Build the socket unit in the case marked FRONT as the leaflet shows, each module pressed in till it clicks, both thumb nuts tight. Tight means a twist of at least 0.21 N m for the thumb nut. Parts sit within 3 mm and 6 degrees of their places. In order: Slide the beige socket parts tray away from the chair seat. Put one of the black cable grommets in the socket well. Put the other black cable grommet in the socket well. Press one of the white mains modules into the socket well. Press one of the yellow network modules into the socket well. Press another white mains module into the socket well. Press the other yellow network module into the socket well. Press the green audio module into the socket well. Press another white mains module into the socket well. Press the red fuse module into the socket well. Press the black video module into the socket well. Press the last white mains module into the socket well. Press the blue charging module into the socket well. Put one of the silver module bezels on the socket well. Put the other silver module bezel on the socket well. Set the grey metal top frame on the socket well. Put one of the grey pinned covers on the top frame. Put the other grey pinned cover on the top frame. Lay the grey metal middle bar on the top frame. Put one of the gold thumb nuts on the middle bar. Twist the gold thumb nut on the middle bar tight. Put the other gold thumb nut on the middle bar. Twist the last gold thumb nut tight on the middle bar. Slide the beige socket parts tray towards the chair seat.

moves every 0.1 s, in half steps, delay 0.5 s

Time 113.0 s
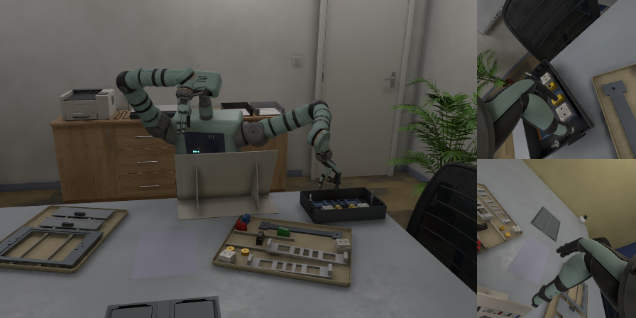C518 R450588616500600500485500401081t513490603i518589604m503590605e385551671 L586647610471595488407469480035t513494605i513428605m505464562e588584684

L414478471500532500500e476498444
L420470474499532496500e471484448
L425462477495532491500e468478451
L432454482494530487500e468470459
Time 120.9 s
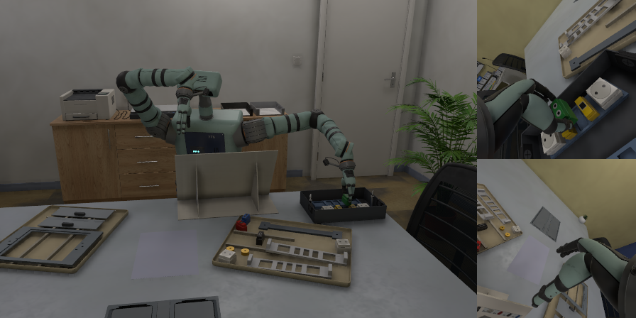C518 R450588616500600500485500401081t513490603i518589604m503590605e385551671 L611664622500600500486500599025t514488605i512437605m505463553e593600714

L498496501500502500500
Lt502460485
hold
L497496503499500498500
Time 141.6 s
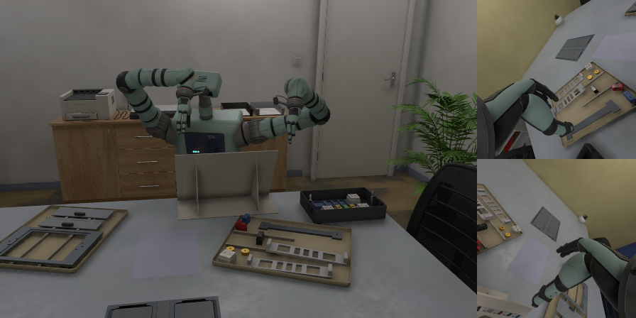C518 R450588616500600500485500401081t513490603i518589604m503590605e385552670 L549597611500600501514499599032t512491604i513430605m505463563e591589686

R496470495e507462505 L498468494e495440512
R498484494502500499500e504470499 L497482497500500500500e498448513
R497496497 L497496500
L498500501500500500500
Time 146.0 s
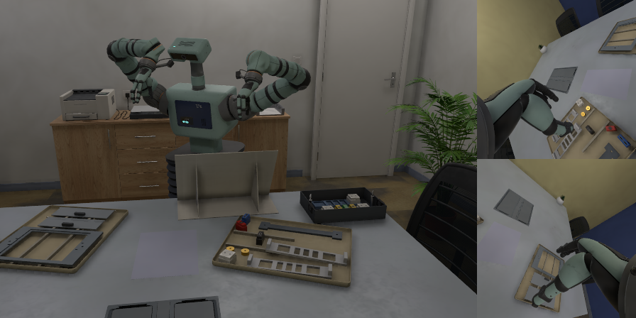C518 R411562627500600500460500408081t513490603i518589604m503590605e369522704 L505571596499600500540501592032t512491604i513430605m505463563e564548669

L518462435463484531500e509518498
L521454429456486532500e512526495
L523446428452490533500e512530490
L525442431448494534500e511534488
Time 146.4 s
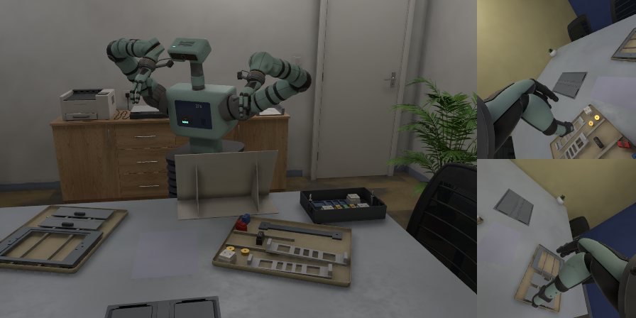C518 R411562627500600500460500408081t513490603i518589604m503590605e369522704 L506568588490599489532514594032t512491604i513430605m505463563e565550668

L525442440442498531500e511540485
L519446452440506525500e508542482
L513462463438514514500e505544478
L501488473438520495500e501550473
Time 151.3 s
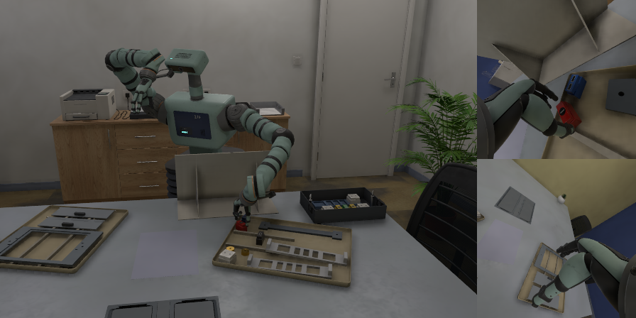C518 R411572627500600500460500408081t513490603i518589604m503590605e366532702 L503674592500600501560501420036t512494604i513428605m505463563e544603632

L500498503t501494500i500504500
Li500504500
Lt500495500i500505500
L500496503t500496500i500505500
Lt500500501i500505500
Lt500493499i500507499m500500499
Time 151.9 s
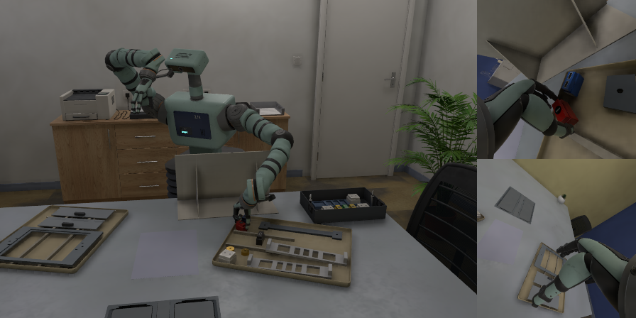C518 R411572627500600500460500408081t513490603i518589604m503590605e366532702 L503676592500600500560500420035t512493604i513428605m505463563e544605632

Lt501477495i502522495m500500497
Lt503463488i504534488
L500492503t504461486i506537486m500500497
L500466503t504460485i504539484m500500497
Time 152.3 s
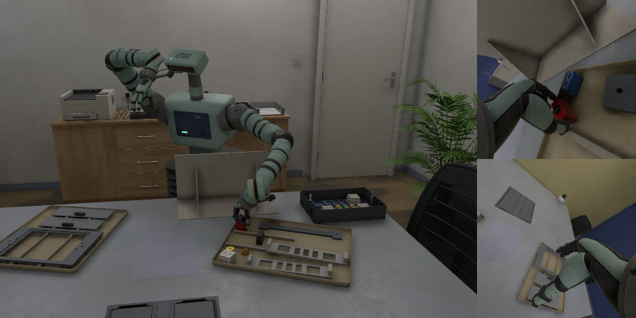C518 R411572627500600500460500408081t513490603i518589604m503590605e366532702 L503676592500600500560500420028t513488604i513433606m505463563e544605632

L500434503t507461485i499539483
L504406507m500500497
L516394513500502500500t507460484i505538484
L552418530500508500500
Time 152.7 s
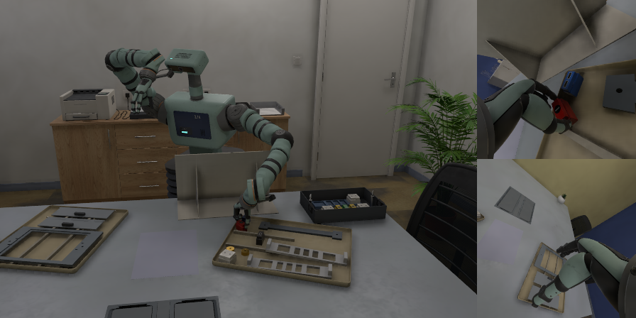C518 R411572627501600500460500408081t513490603i518589604m503590605e366532702 L503676592500600500560500420024t512486604i518435606m505463560e544605632

L586454548500512500500m500500498
L603480556503514500500
L607492558503514500500
L607496558502516499500m500500498
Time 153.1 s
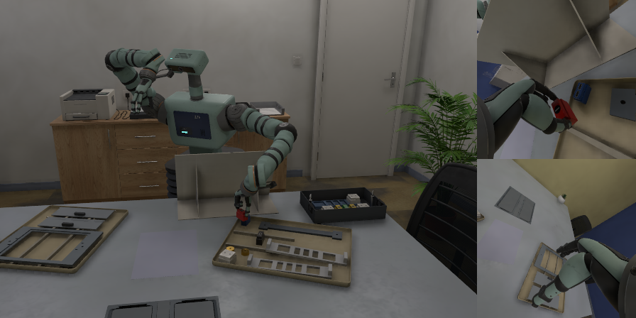C518 R411572627501600500460500408081t513490603i518589604m503590605e366532702 L504660593500600500560500420024t512486604i514435605m506463557e547598634

L607498558502516499500
L607498558502514499500
L607498558502514499500
L607498558502516499500
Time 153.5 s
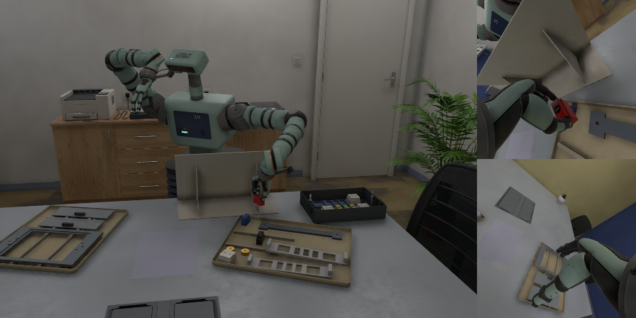C518 R411572627501600500460500408081t513490603i518589604m503590605e366532702 L523652602500600499553500415024t514486604i513435605m506463555e558587643

L609498560502516499500
L609496560500514500500
L609496560500514500500
L609498560500516497500
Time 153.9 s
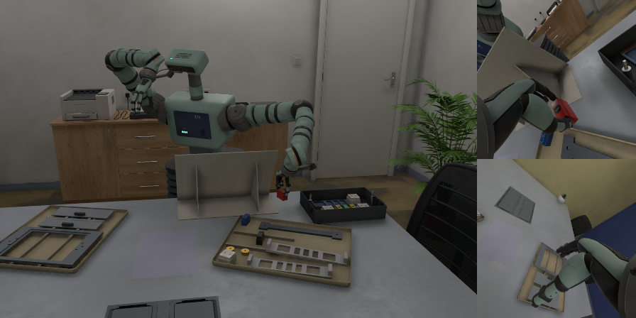C518 R411572627501600500460500408081t513490603i518589604m503590605e366532702 L546652614500600500544500410024t514486604i513435605m506463553e566579655

L609498560500516497500
L610496558500516497500
L610496558500516497500
L609498560500516497500
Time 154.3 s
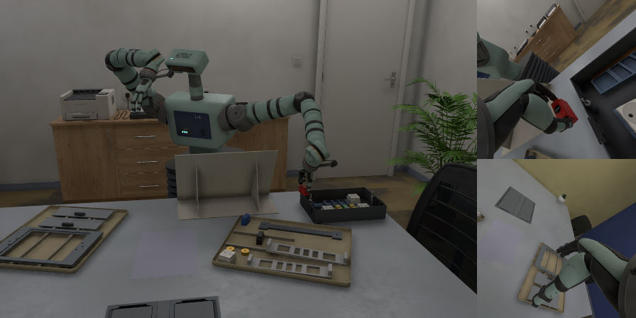C518 R411572627501600500460500408081t513490603i518589604m503590605e366532702 L570652626499600500534500406024t514486604i513435605m506463553e569572664

L603506556500514497500
L578538542500510500500
L547566528502506499500
L523564515500504497500
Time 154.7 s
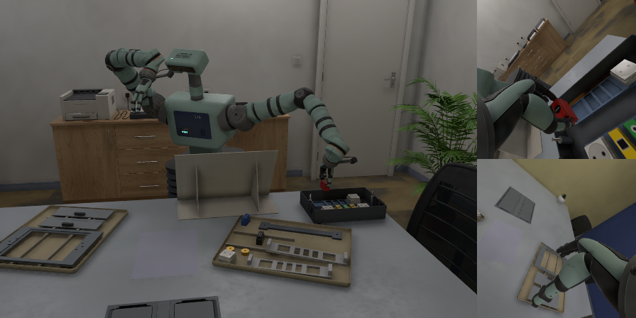C518 R411572627501600500460500408081t513490603i518589604m503590605e366532702 L594652638499600500523500403024t514486604i513435605m506463553e569568668

L505548506
L498534504
L498524504t503461484m500499499
L500512503
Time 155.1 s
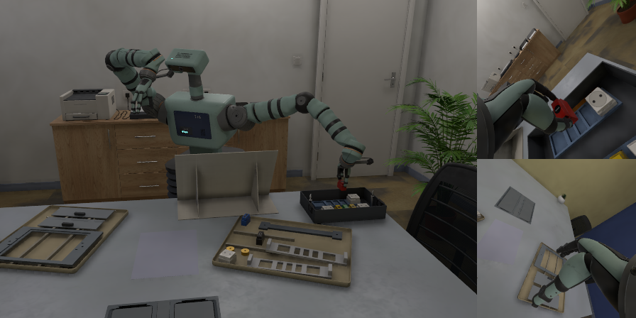C518 R411572627501600500460500408081t513490603i518589604m503590605e366532702 L613658648498600500515500401024t514486605i512435605m506463553e570573667

hold
R500498503
hold
L498496504500500497500
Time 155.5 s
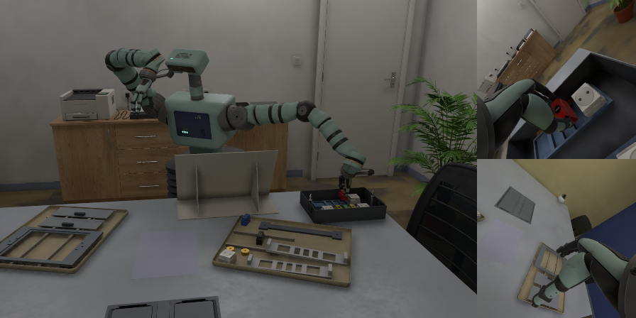C518 R411572627501600500460500408081t513490603i518589604m503590605e366532702 L615669649499600500513500401024t514486605i512435605m506463553e571581663

L497502503501504486500
L496506498503506476500
L495504497503504479500
L494504500501502486500t502461484
L494504502
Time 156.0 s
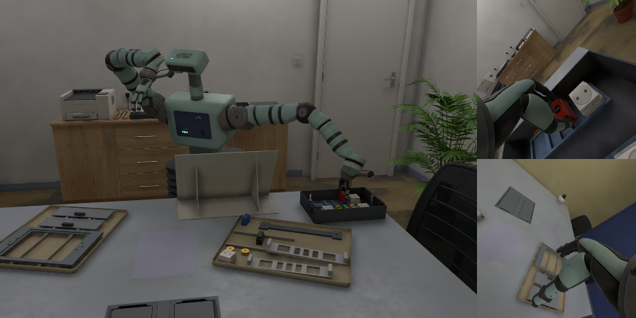C518 R411572627500600500460500408081t513490603i518589604m503590605e366532702 L615670649500600500513500401025t514486604i512435605m506462552e571582662

L495500504
L495498504
L496498501500498503500
L501500502498498510500
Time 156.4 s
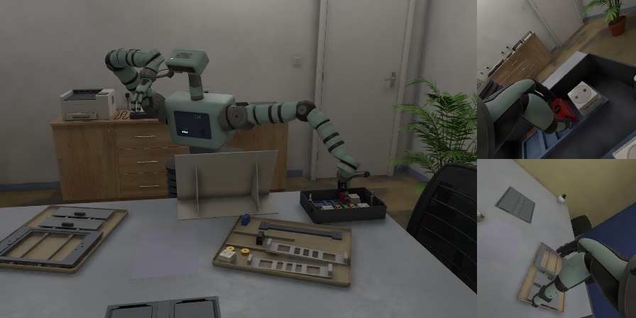C518 R411572627501600500460500408081t513490603i518589604m503590605e366532702 L615671648513599502510500401025t514486604i512435605m506462552e571580663

L505500503497500518500
L507502505497502521500
L508506503497502518500
L505510503
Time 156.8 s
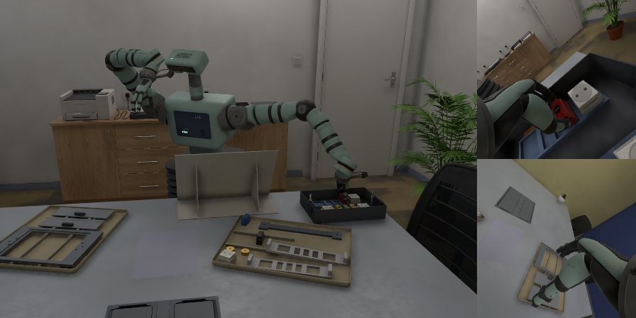C518 R411572627501600500460500408081t513490603i518589604m503590605e366532702 L614672648516599502510500401024t513485604i512435605m506462552e571580663

L500514503500500503500
L498518501
L500520503e497518490
Le494512487
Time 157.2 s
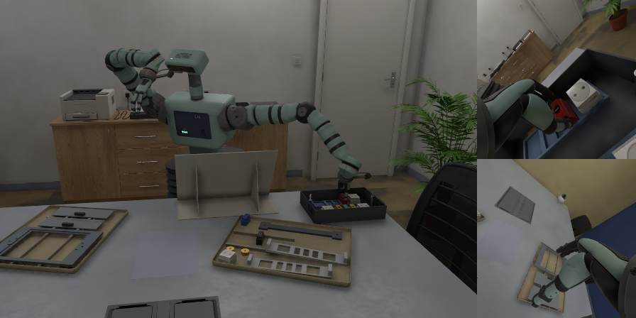C518 R411572627501600500460500408081t513490603i518589604m503590605e366532702 L615673648504600500511500401024t513485604i512435605m506462552e571583662

hold
L498502501
L498494501
L498494501
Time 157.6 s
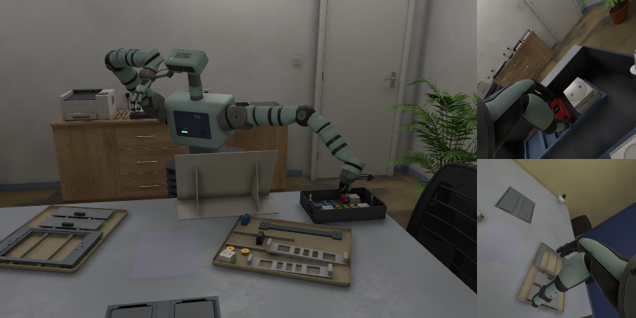C518 R410572627501600500460500408081t513490603i518589604m503590605e366532702 L615674648500600500511500401025t513486604i512435605m506462552e571586661

L497494503
hold
hold
Lt503469490i504530490
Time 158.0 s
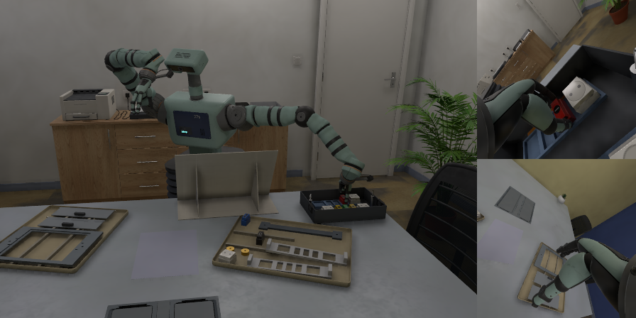C518 R411572627501600500460500408081t513490603i518589604m503590605e367532702 L615674648500600500511500401025t513486604i512436605m506462552e570586660

L500492503t501489498i501511498
Lt500501500i500499500
Lt500501500i500499500
Lt500502500i500499500
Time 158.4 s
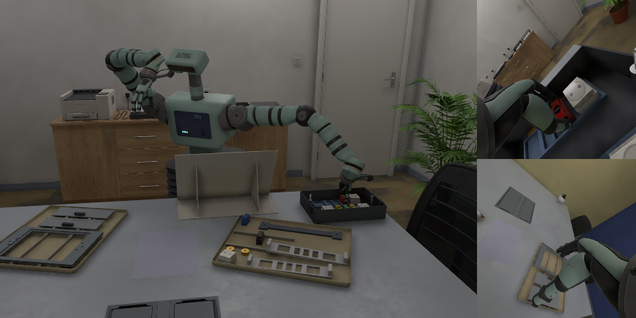C518 R411572627500600500460500408081t513490603i518589604m503590605e366532702 L615674648500600500511500401025t513486604i513435605m506462552e570585661

Lt500502500i500499500
Lt500506500i500495500m500500502
L498492501t500507500i501492500m500501505
L498466501t500505500i501494500m500500506
L496436501500502500500t500501500i500498500m500500505
L485420495500510500500i500502500m500500505
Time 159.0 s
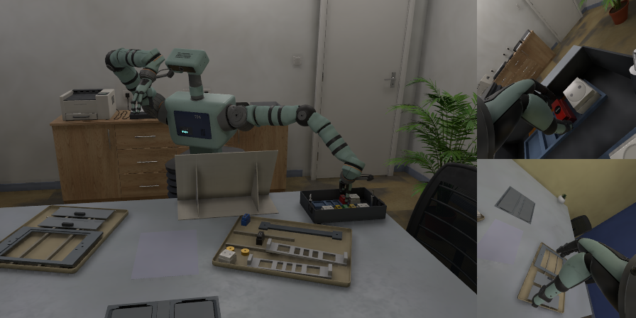C518 R411572627501600500460500408081t513490603i518589604m503590605e366532702 L615674648500600500511500401029t513489604i512433605m506462552e570585661

L472420482500520500500i500502500m500501504
L460444471500538500500
L452474462501556502500
L445492455501562502500m500500501
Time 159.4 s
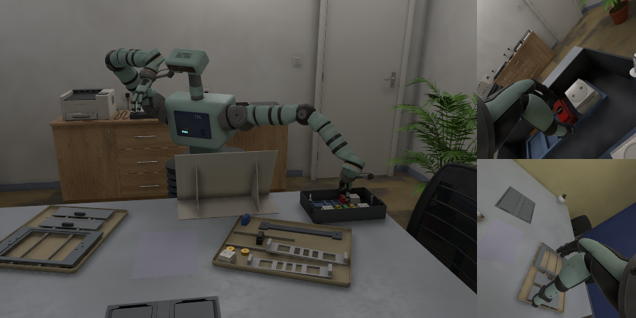C518 R411572627500600500460500408081t513490603i518589604m503590605e366532702 L615671648500600500511500401037t513494604i513426605m506463556e570583662

L443498454500562500500
L440498454498562501500
L440496454498562501500
L440496454500562500500
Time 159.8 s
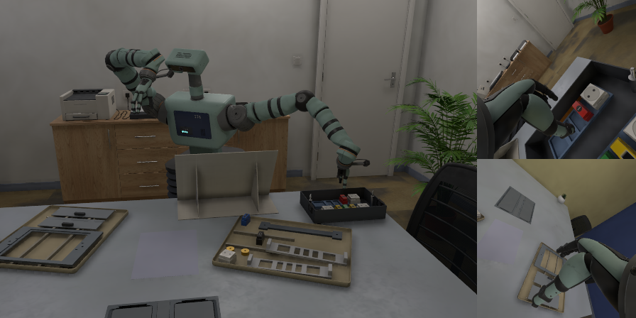C518 R411572627501600500460500408081t513490603i518589604m503590605e366532702 L610656644501600500494500400036t513494604i513428605m506463561e570570669

L440498454500562500500
L440498454500562500500
L440496454498564501500
L441496456500562503500
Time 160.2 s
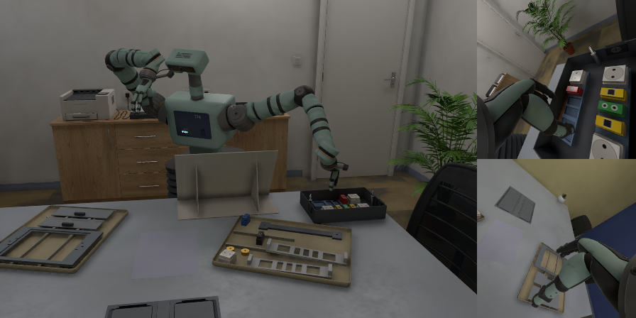C518 R411572627500600500460500408081t513490603i518589604m503590605e366532702 L598655634500600500448500414036t513494604i513428605m506463562e569566671

L441498456500562500500
L440498454500562500500
L440496454498562501500
L443496454498562501500
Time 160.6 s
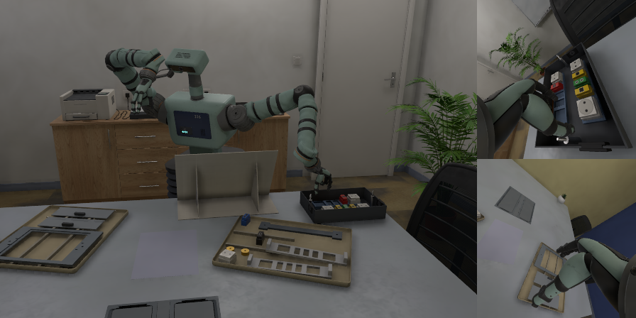C518 R411572627500600500460500408081t513490603i518589604m503590605e366532702 L584655623501600500415501448036t513494604i513428605m506463562e569566670

L443498454498562501500
L440498454498562501500
L440496454498562501500
L440496454498564501500
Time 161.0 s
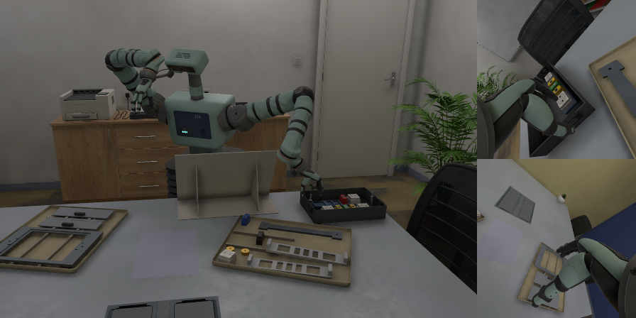C518 R411572627500600500460500408081t513490603i518589604m503590605e366532702 L571655612501600501400501494036t513494604i513428605m506463562e568567667

L443496454498564501500
L443498454498562501500
L441498453498562501500
L441496453500562503500
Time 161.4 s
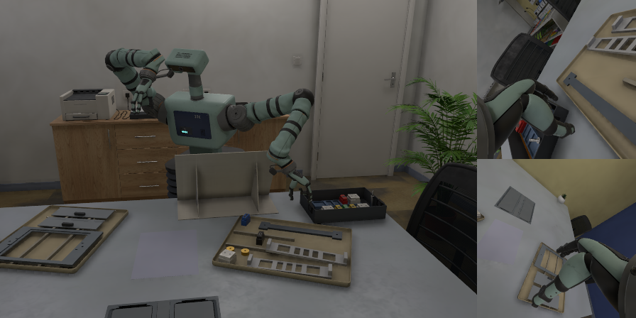C518 R411572627500600500460500408081t513490603i518589604m503590605e366532702 L558655602501600500408500540036t513494604i513428605m506463562e568569665

L441496453500562503500
L441496453498562501500
L443496454498562501500
L446496459498564501500
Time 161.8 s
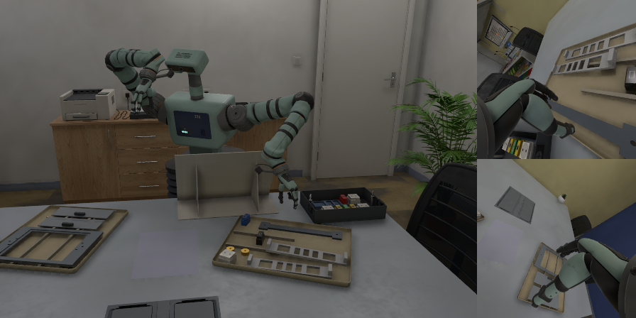C518 R411572627500600500460500408081t513490603i518589604m503590605e366532702 L545655591501600500438500578036t513494604i513428605m506463562e568572662

L452498462498560501500e484522469
L461508467498542501500
L469514476498524501500
L484510490498512501500
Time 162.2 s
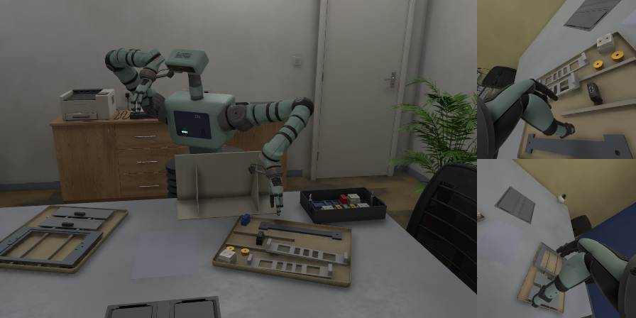C518 R411572627500600500460500408081t513490603i518589604m503590605e366532702 L532655580500600501481500598036t513494604i513428605m506463562e567577658

hold
hold
hold
L501530502
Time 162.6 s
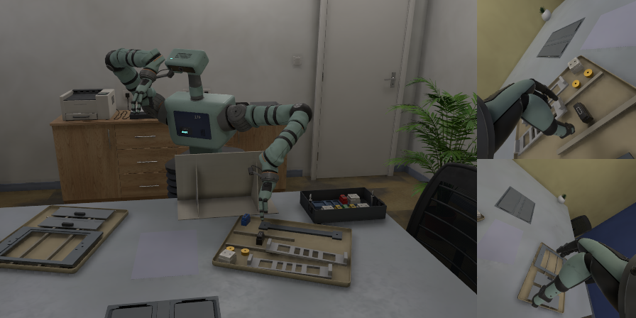C518 R411572627500600500460500408081t513490603i518589604m503590605e366532702 L521656572501600500522500597036t513494604i513428605m506463562e564583651

L500562500500498500500
L500562500
L500550500
L500540503500500500500
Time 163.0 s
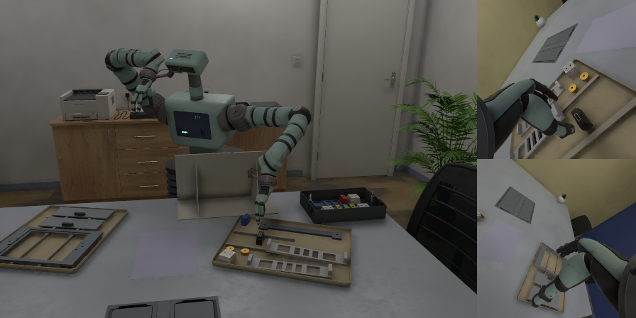C518 R411572627500600500460500408081t513490603i518589604m503590605e366532702 L519658570500600500528500596036t513494604i513428605m506463562e563584650

L498530504
L498516504
hold
hold
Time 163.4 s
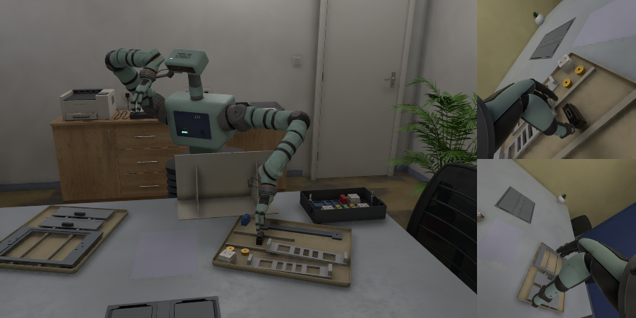C518 R411572627501600500460500408081t513490603i518589604m503590605e366532702 L520669570500600500527500596036t513494604i513428605m506463562e562590647

hold
L498498501t500495500i500505500
hold
Lt500495500i500505500
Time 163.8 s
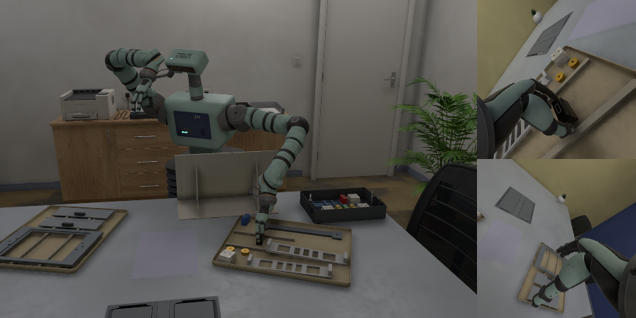C518 R411572627501600500460500408081t513490603i518589604m503590605e366532702 L520676570500600500527500596036t513494604i513428605m506463562e561594646

Lt500496500i500505500
Lt500496500i500505500
Lt500501500i500501500
Lt501486498i501514498m500500499
Lt502471493i503528492m500500497
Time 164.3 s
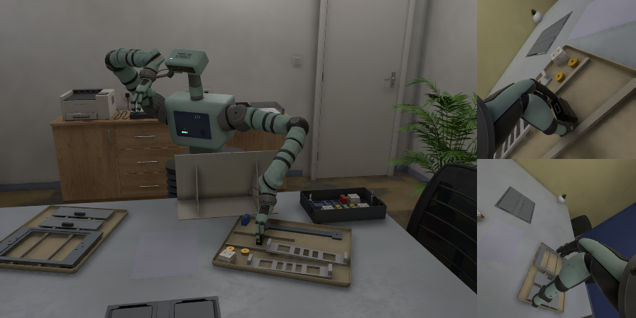C518 R411572627501600500460500408081t513490603i518589604m503590605e366532702 L520676570500600500527500596030t513490604i513432605m506463562e561595646

Lt504460486i505537485
L497492503m500500497
L498466504t504459485i506538484m500500497
L501434504
L506404508m500500497
L510390512500496500500t504460484
